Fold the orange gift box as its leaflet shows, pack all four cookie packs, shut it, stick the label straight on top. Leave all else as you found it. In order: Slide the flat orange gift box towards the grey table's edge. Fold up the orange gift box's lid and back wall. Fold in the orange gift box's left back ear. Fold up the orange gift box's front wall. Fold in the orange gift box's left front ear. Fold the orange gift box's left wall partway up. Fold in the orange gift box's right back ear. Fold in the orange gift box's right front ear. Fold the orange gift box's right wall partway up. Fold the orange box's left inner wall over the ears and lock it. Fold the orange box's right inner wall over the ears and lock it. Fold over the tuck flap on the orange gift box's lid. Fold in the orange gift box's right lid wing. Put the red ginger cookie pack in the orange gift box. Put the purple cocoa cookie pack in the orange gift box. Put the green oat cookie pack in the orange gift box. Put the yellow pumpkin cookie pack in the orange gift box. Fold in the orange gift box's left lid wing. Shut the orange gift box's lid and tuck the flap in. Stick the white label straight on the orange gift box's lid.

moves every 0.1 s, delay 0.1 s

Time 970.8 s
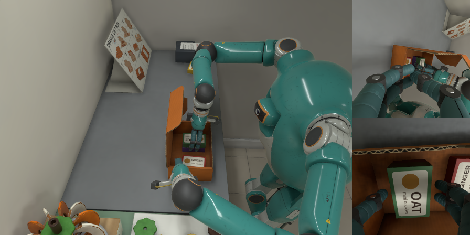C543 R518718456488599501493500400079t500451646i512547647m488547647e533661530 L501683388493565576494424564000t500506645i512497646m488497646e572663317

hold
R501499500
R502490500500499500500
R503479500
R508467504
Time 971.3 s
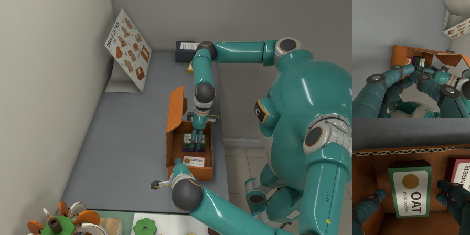C543 R518716456488599500494500400083t500449645i512550647m488549647e533660530 L501683388493565576493424564000t500506645i512497646m488497646e572664317

R514461510e501475509
R519469525501501500500
R522483541501503500500
R517494552500506499500
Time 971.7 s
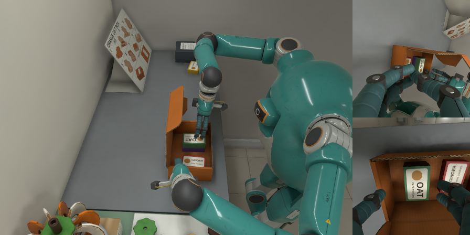C543 R524701461487599501494500400083t500449645i512550647m488550647e534652535 L501683388493565576494424564000t500506645i512497646m488497646e572663317

R509498556500509499500
R503501559500512499500
R501501559500515500500
R500501559500519500500
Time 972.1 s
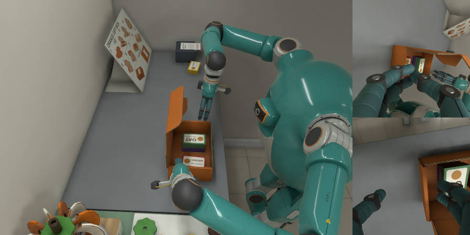C543 R529700485488599502481500402083t500449645i512550647m488550647e546650557 L501683388493565576494424564000t500506645i512497646m488497646e572664317

R498501558501522500500
R497501558501524499500
R496501558500525499500e546484530
R496501558500526500500
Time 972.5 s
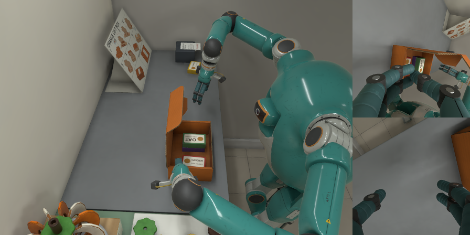C543 R529700511489599506451500413083t500449645i512550647m488550647e565647575 L501683388493565576494424564000t500506645i512497646m488497646e572664317

R497501559501526500500
R497502559500526500500
R496501558500525500500
R496501559500525500500
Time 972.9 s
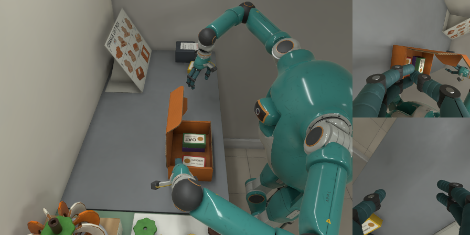C543 R528701537493599509422500438083t500449645i512550647m488550647e584640584 L501683388493565576493424564000t500506645i512497646m488497646e572663317

R496501559501526500500
R497501559501526500500
R497501558500525500500
R496501559500526500500
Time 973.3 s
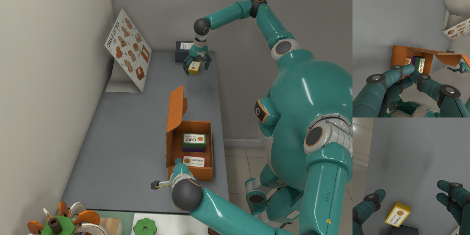C543 R527701562497599512404500472083t500449645i512550647m488550647e595635587 L501683388493565576494424564000t500506645i512497646m488497646e572663317

R496501558500526500500
R497502559501526500500
R497502557501524500500
R498501538501516500500
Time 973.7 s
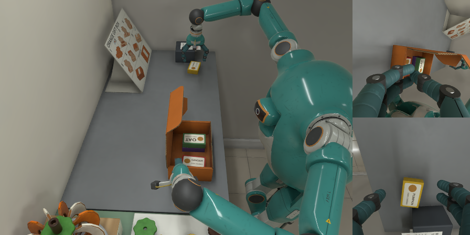C543 R526702588502599512401500511083t500449645i512550647m488550647e598635587 L501683388493565576494424564000t500506645i512497646m488497646e572663317

R499500515501507500500
hold
hold
hold
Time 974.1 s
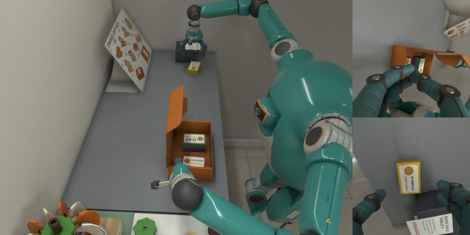C543 R525702598504599512404500526083t500449645i512550647m488550647e597636587 L501683388493565576494424564000t500506645i512497646m488497646e572663317

R500500500
hold
hold
R501518506t500507500i500495500m500495500
R503535511
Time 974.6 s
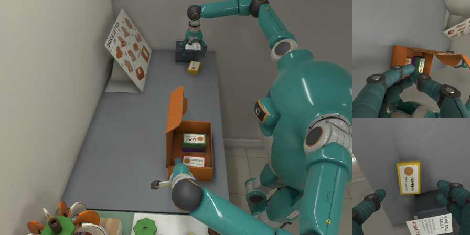C543 R525702598503599512403500526083t500449645i512550647m488550647e597636587 L501683388493565576494424564000t500506645i512497646m488497646e572663317

R503541511t500506500e497509501
R502537508t500499500i500499500m500499500e495507501
R501533504t500502500i500497500m500497500
R500528501t500501500i500498500m500498500
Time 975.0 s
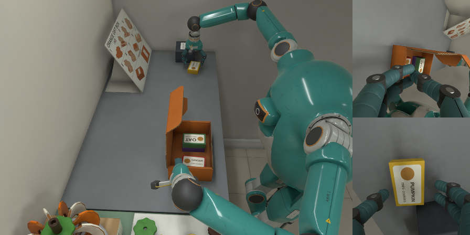C543 R527719602504599512403500526074t500455645i512545647m488545647e596639588 L501683388493565576493424564000t500506645i512497646m488497646e572663317

R500516500i500497500m500497500
Ri500499500m500499500
hold
hold
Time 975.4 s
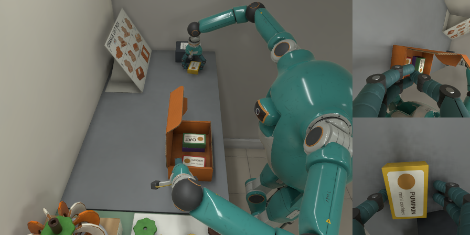C543 R526725602503599512403500526070t500456645i512543647m488543647e594642588 L501683388493565576494424564000t500506645i512497646m488497646e572663317

hold
hold
Ri500499500
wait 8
Ri500498500
hold
hold
hold
hold
Ri500499501
hold
hold
hold
hold
hold
hold
hold
Ri500500499
hold
Rt500503500i500497499m500497500
Rt500512500i500488500m500488500
Rt500512500
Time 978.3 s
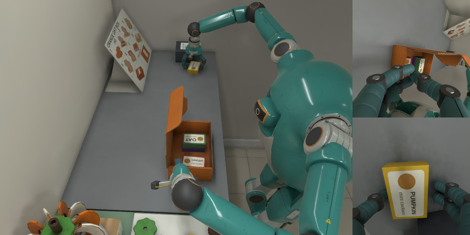C543 R527725602503599512403500526069t500456645i512542646m488543647e594642588 L501683388493565576493424564000t500506645i512497646m488497646e572663317

Rt500504500i500497500m500498500
Rt500503500i500498500m500498500
Rt500507498i500495499m500495499
Rt500511498i500492499m500491499
hold
Rt500511498i500490499m500490498
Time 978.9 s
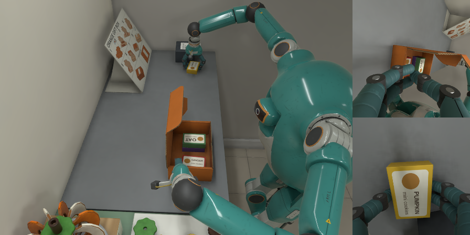C543 R527725602503599512403500526053t500465645i512536646m488536647e594642588 L501683388493565576494424564000t500506645i512497646m488497646e572663317

Ri500490499
hold
Rt500511498
R500499500
R500487500
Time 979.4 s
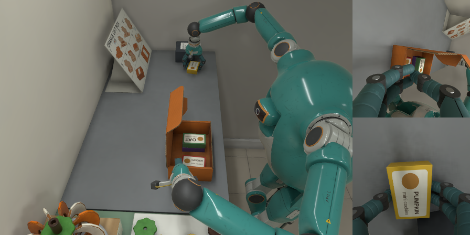C543 R526725602503599512403500526052t500465645i512534646m488534646e594642588 L501683388493565576494424564000t500506645i512497646m488497646e572663317

R499471500
R499456500
R500450497500498500500
R500456486500493500500
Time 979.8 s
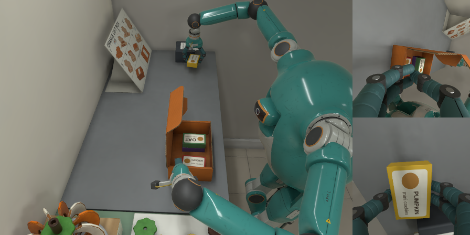C543 R526711602503599512403500526052t500465645i512534646m488534646e596638587 L501683388493565576494424564000t500506645i512497646m488497646e572663317

R501471472500488500500
R501485458500483500500
R502494447500478500500
R503499442499476499500
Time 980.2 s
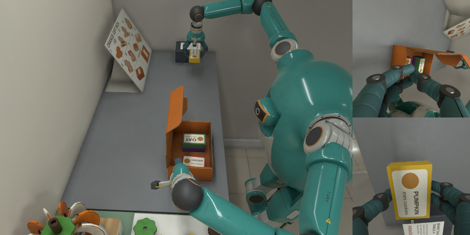C543 R526700588500599513400500505052t500465645i512534646m488534646e600633587 L501683388493565576493424564000t500506645i512497646m488497646e572663317

R503500442499476499500
R502501442500476500500
R502500442500476500500
R503500442499476500500e481508497
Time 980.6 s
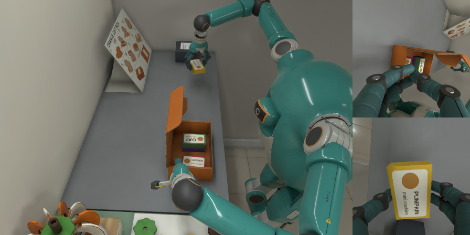C543 R527700563496599513405500469052t500465645i512534646m488534646e597634587 L501683388493565576494424564000t500506645i512497646m488497646e572663317

R503500442499475500500e475508495
R503500442500475500500
R502501442500476500500
R502500443499476500500
